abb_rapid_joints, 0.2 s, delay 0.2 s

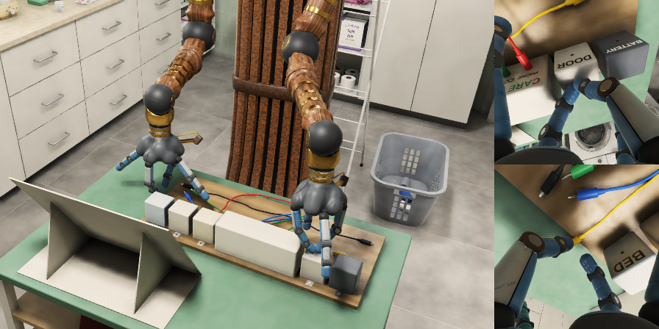R joints 41 1 -47 91 0 -91 15, 546 -206 913, 2 -2 -100, 99 -16 2, 21, tips 0 -20 179, 146 0 157, 0 20 179, -146 0 157. L joints -45 27 71 79 -25 -76 -92, 705 276 955, 20 8 -98, -36 93 0, 0, tips 0 7 179, 116 0 177, 0 -7 178, -115 0 177. Torso joints 695. Camera 1743 361 1854, -81 -21 -55, -28 96 5
T_ROB_R: MoveAbsJ [40.7,1.1,-46.5,90.9,-0.2,-90.7,14.8], vmax, fine, tool0;
T_ROB_R: g_MoveTo 20.9;
T_ROB_R: Set_thumb [0.0,-20.0,178.7];
T_ROB_R: Set_index [146.1,0.0,157.5];
T_ROB_R: Set_middle [0.4,20.5,178.6];
T_ROB_R: Set_ring [-146.2,0.0,157.3];
T_ROB_L: MoveAbsJ [-45.2,27.1,70.5,78.6,-25.3,-75.9,-91.6], vmax, fine, tool0;
T_ROB_L: g_MoveTo 0.0;
T_ROB_L: Set_thumb [0.0,7.4,178.6];
T_ROB_L: Set_index [116.3,-0.1,176.7];
T_ROB_L: Set_middle [-0.3,-6.8,178.5];
T_ROB_L: Set_ring [-115.4,0.4,176.6];
Set_torso [694.6];

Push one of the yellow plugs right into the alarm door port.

T_ROB_R: MoveAbsJ [44.5,-11.5,-41.1,94.3,-8.4,-69.6,10.9], vmax, fine, tool0;
T_ROB_R: g_MoveTo 7.3;
T_ROB_R: Set_thumb [0.0,-12.5,178.8];
T_ROB_R: Set_index [146.9,0.0,157.3];
T_ROB_R: Set_middle [0.4,13.3,178.8];
T_ROB_R: Set_ring [-146.6,0.0,157.5];
T_ROB_L: MoveAbsJ [-44.5,27.2,70.5,76.8,-25.1,-74.7,-91.6], vmax, fine, tool0;
T_ROB_L: Set_thumb [0.0,0.5,174.9];
T_ROB_L: Set_index [115.9,-0.1,176.9];
T_ROB_L: Set_middle [-0.3,2.4,172.9];
T_ROB_L: Set_ring [-115.5,0.4,176.5];
Set_torso [693.6];
